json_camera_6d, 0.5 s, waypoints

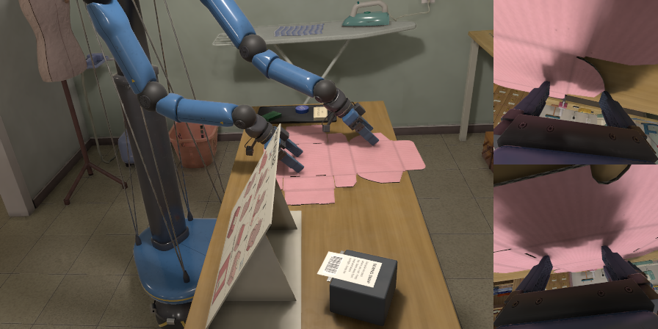R 163 -15 1525, 77 58 26, 7 -48 87, 94. L 422 -102 1632, 74 62 26, 6 -44 89, 94. Base. Camera 749, -10 -87 -48
{"right": {"position": [0.163, -0.015, 1.525], "rotation": [-0.636, 0.653, 0.411, 0.069, -0.482, 0.873], "gripper": 0.094}, "left": {"position": [0.422, -0.102, 1.632], "rotation": [-0.669, 0.649, 0.363, 0.056, -0.443, 0.895], "gripper": 0.094}, "base": [0.000, 0.000, 0.000]}

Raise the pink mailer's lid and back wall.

{"right": {"position": [0.164, 0.007, 1.541], "rotation": [-0.671, 0.633, 0.386, 0.050, -0.481, 0.875], "gripper": 0.094}, "left": {"position": [0.420, -0.122, 1.610], "rotation": [-0.686, 0.682, 0.255, 0.073, -0.285, 0.956], "gripper": 0.094}, "base": [0.000, 0.000, 0.000]}
